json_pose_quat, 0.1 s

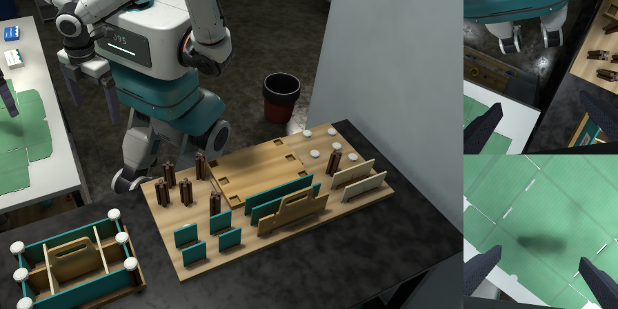R 373 -346 166, 0 0 -100, 0 -100 0, 128. L 303 32 272, 0 0 -100, 0 100 0, 128. Base. Camera 837 773 986, -60 -35 -72, -53 85 2
{"right": {"position": [0.373, -0.346, 0.166], "rotation": [0.000, 1.000, -0.001, 0.000], "gripper": 0.128}, "left": {"position": [0.303, 0.032, 0.272], "rotation": [0.001, -0.001, 1.000, -0.001], "gripper": 0.128}, "base": [0.000, 0.000, 0.000]}

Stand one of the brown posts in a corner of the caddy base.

{"right": {"position": [0.374, -0.345, 0.166]}, "left": {"position": [0.304, 0.032, 0.272]}, "base": [0.000, 0.000, 0.103]}
